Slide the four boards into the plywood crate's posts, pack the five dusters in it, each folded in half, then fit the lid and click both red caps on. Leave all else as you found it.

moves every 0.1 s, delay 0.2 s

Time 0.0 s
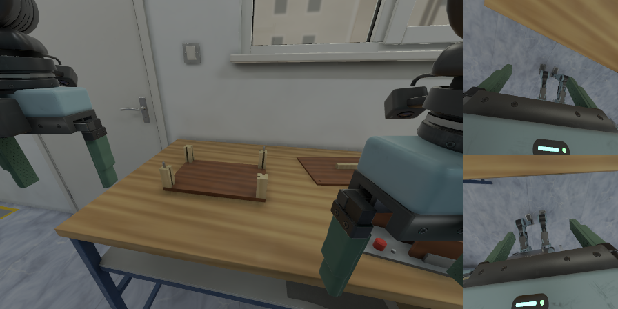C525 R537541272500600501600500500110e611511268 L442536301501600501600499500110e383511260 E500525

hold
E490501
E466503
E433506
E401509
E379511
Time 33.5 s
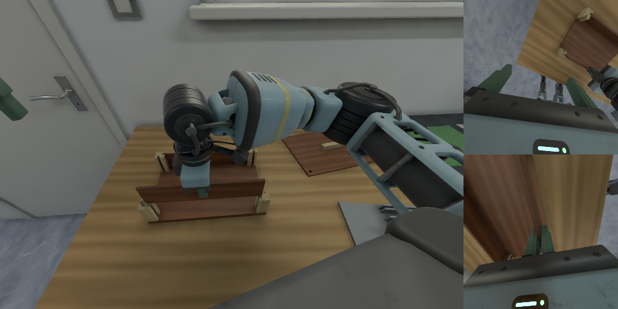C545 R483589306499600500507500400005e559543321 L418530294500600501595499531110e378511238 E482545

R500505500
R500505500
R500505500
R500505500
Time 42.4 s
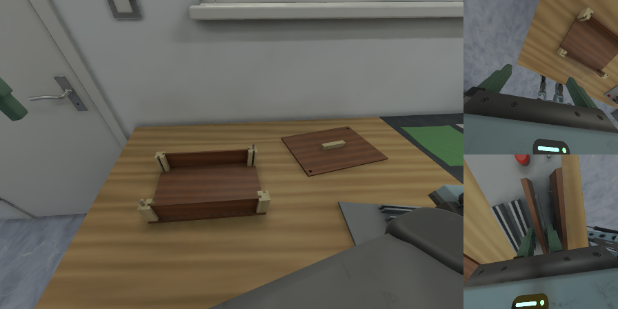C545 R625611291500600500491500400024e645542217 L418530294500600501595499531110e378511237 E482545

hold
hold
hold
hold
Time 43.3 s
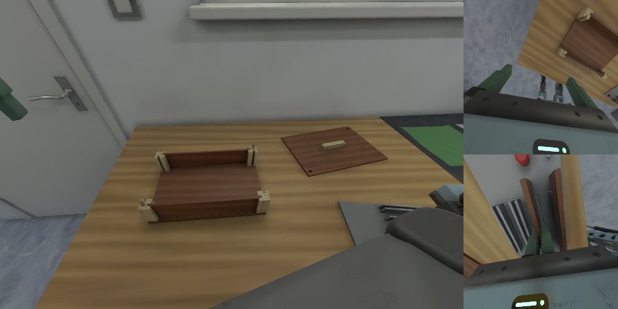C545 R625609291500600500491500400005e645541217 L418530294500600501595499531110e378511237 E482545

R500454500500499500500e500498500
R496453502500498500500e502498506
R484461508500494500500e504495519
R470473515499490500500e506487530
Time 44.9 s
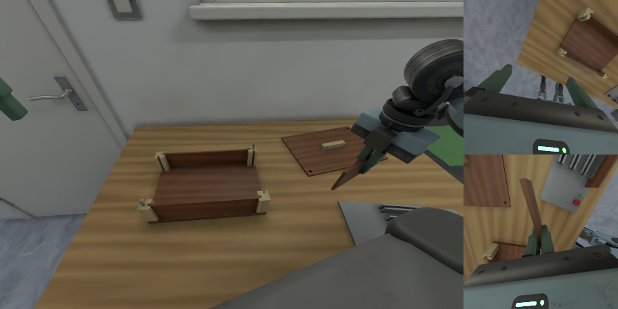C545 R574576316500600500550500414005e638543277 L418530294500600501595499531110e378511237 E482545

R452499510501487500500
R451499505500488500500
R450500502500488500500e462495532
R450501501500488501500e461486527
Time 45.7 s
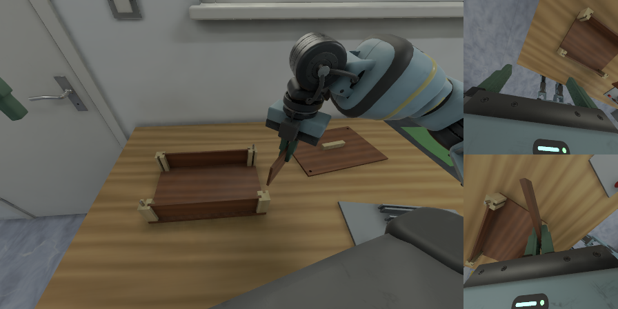C545 R531575323500600500580500441005e604540311 L418530294500600501595499531110e378511237 E482545

R451500501501488501500e453497514
R450501501501488501500e452498511
R450501501500489501500e452497508
R450500501500489500500
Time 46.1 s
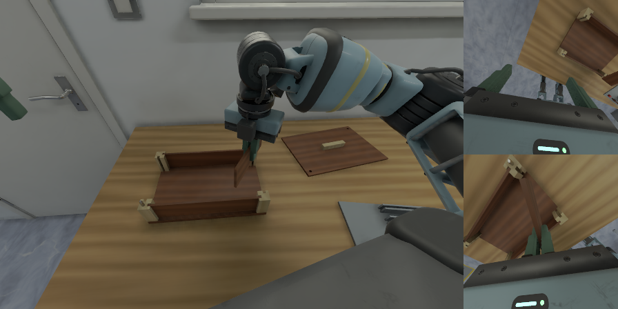C545 R509575323500600500590500456005e585536318 L418530293500600501595499531110e378511237 E482545

R450500501500488500500
R451500502500488501500
R450500502501488501500
R450501501501488500500
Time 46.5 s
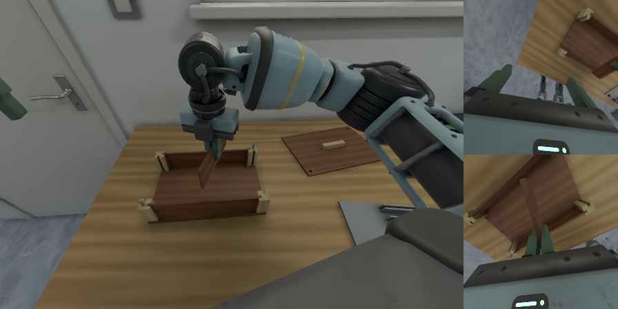C545 R487575324500600500596499472005e563535321 L418530293500600501595499531110e378511237 E482545

R450500501500489500500
R450500502500489501500
R450502502501488501500
R453505502501489501500
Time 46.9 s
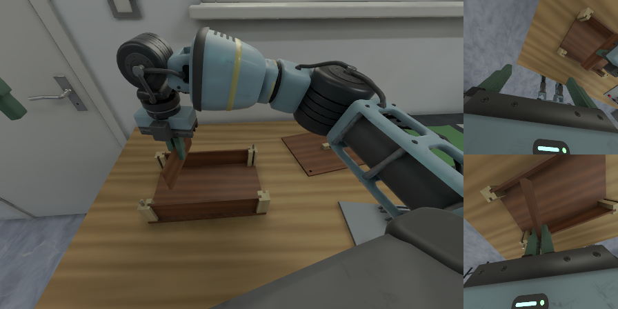C545 R465576324501600500599499490005e540534317 L418530293500600501595499531110e378511237 E482545

R463514501501492501500
R477524501501494501500
R489525502
R497519502
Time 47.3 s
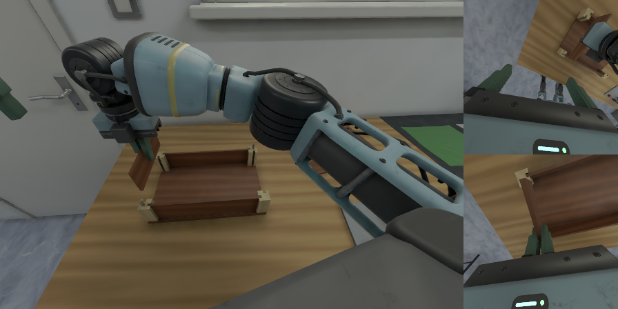C545 R445579325500600500600500505005e520535308 L418530293500600501595499531110e378511237 E482545

R500510500
hold
hold
hold
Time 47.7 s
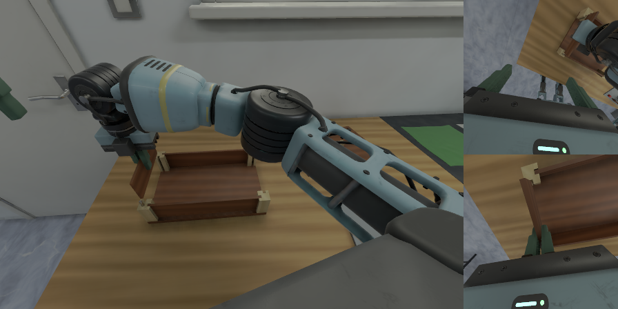C545 R442587325499600501600500508005e517539306 L418530293500600501595499531110e378511237 E482545

hold
R500501501
R500503501
R500505501499500499500
R500505502
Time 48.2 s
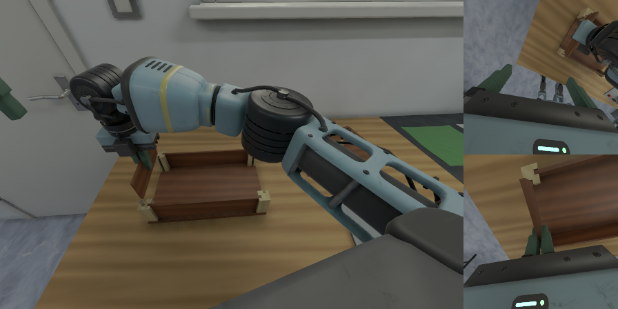C545 R442588325499600501600500508005e518539307 L418530293500600501595499531110e378511237 E482545

R500505502
R500505501
R500505500
R500505500
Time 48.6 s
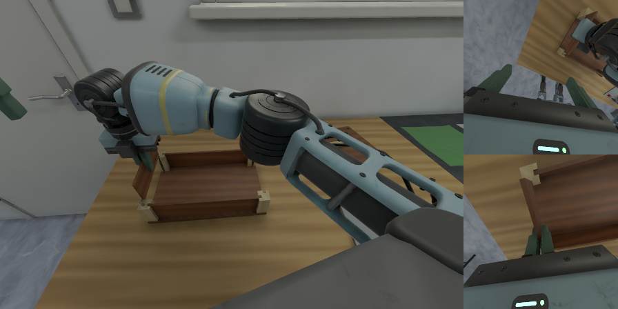C545 R442590326500600500600500508005e517540306 L418530293500600501595499531110e378511237 E482545

R500506500
R500506500
R501506500
R501505500
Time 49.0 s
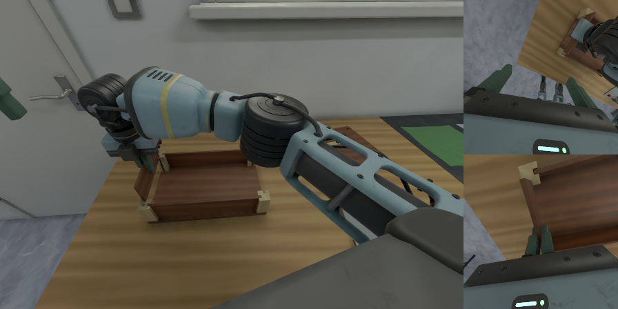C545 R442592326500600500600500508005e517542306 L418530293500600501595499531110e378511237 E482545

R500505500
R500506500500500500500
R500506500
R500505500
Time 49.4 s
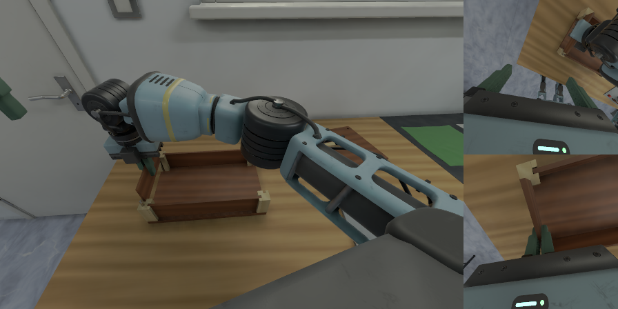C545 R442595326500600500600500508005e517543306 L418530293500600501595499531110e378511237 E482545

R500506500
R500506500
R500505500
R500505500
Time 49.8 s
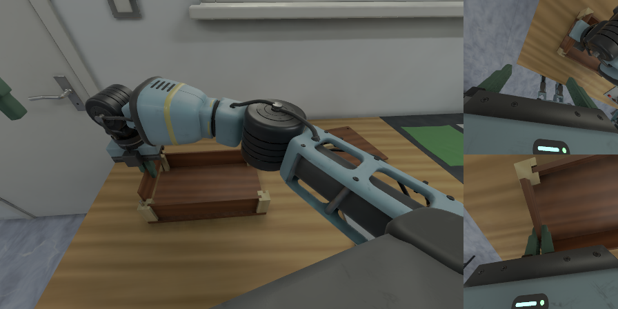C545 R442597326500600500600500508005e517544306 L418530293500600501595499531110e378511237 E482545

R500505500
R500505500
R500506500
R500506500
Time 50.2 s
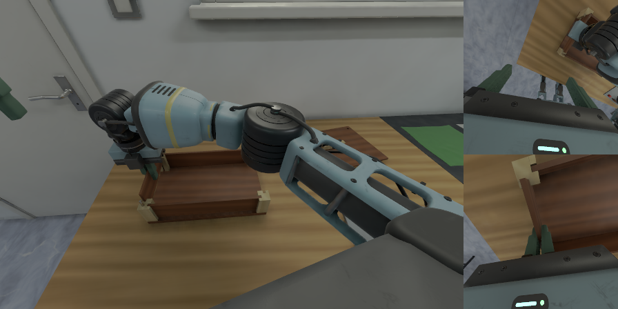C545 R442600326500600500600500508005e517546306 L418530293500600501595499531110e378511237 E482545

R500506500
R500505500
R500505500
R500505500
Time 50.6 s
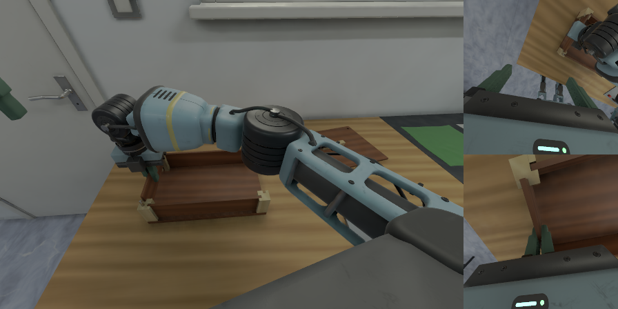C545 R442602326500600500600500508005e517547306 L418530293500600501595499531110e378511237 E482545

R500506500
R500506500
R500506500
R500505500
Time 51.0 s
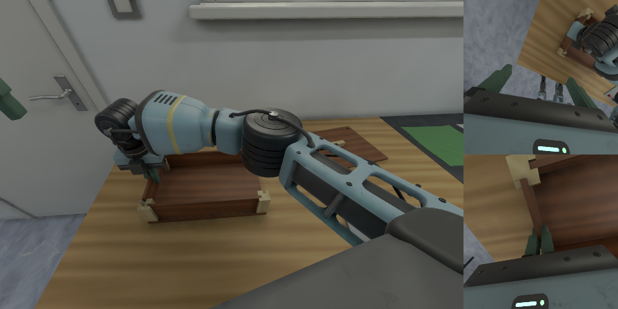C545 R442605326500600500600500508005e517548306 L418530293500600501595499531110e378511237 E482545

R500505500
R500506499
R500505499
R500503500
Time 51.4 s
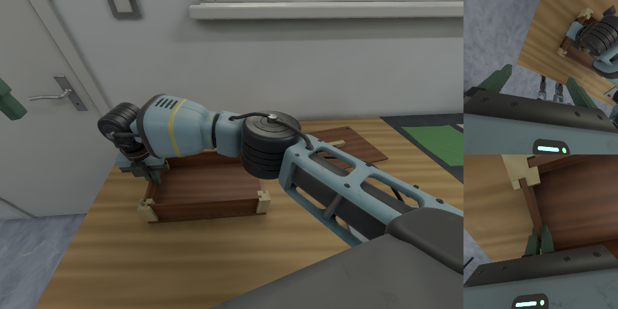C545 R442607326500600500600500508005e517549306 L418530293500600501595499531110e378511237 E482545

R500500500
hold
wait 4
R501500501500500500519
hold
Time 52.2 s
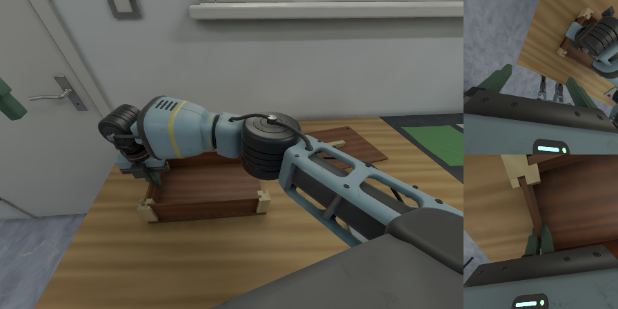C545 R442608326500600500600500508005e517550306 L418530293500600501595499531110e378511237 E482545

hold
hold
hold
hold
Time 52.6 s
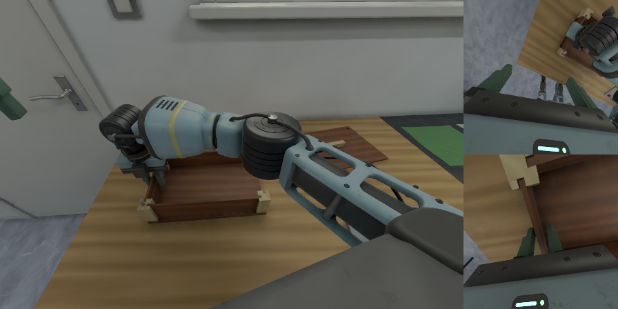C545 R443608326500600500600500508024e517550306 L418530293500600501595499531110e378511237 E482545

R499489500
R499476500
R499464499
R502458499500501500500
R511457499500503500500
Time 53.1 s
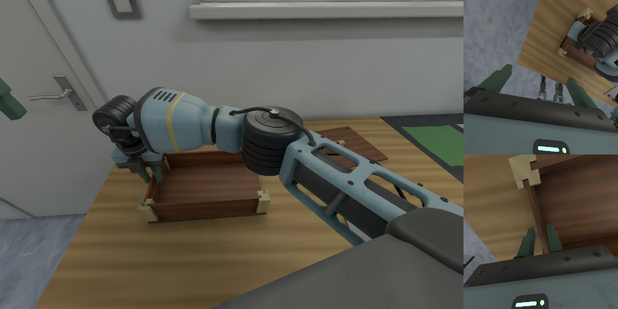C545 R442601326500600500600500508024e517547306 L418530293500600501595499531110e378511237 E482545

R523463499500506500500
R538477498499509500500
R548492497499511499500
R553499497500512499500
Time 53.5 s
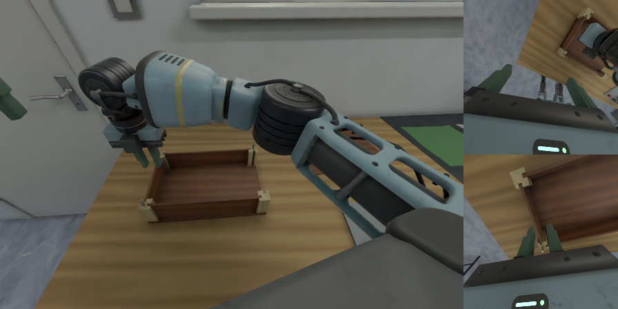C545 R449584325499600500600501501024e523538310 L418530293501600501595499531110e378511237 E482545

R553501497500513500500
R552501497499513500500
R553501497499513499500
R553501497499513499500
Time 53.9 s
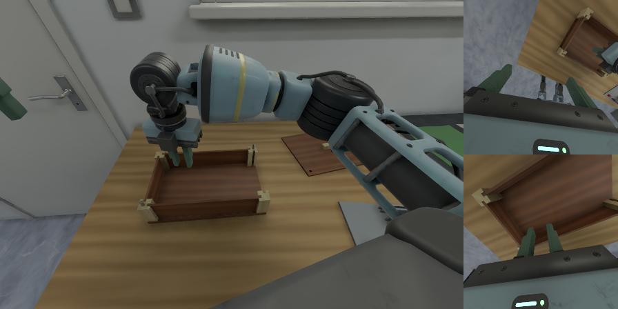C545 R472583324499600501599501483024e546538319 L418530293501600501595499531110e378511237 E482545

R552501496499513499500
R552501496499513500500
R553501497500513500500
R552501497500512499500
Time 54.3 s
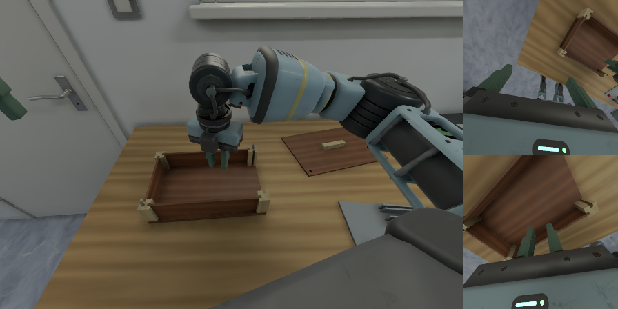C545 R495583322500600500593500464024e568540321 L418530293501600501595499531110e378511237 E482545

R552500497499512499500
R551500497499512499500
R552500497500513499500e549499479
R552500497500513500500e550497474
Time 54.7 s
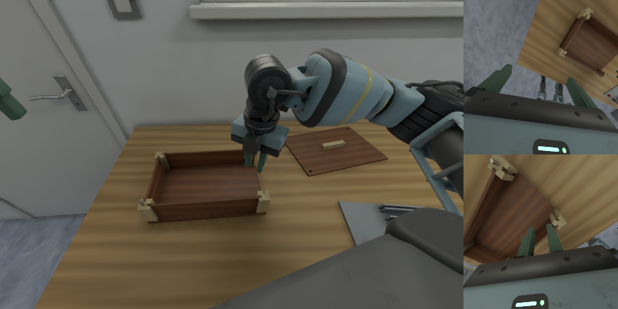C545 R518583321500600500585500447024e591541317 L418530293501600501595499531110e378511237 E482545

R552500497499513500500
R551500497499512499500
R551500497500512499500
R551500497500513500500
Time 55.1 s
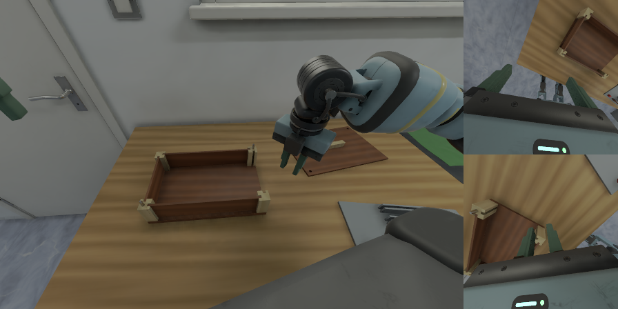C545 R541583320500600500573500431024e613541306 L418530293501600501595499531110e378511237 E482545

R552500495500513500500
R550501491500513500500
R549501487500514499500
R548501483500514499500
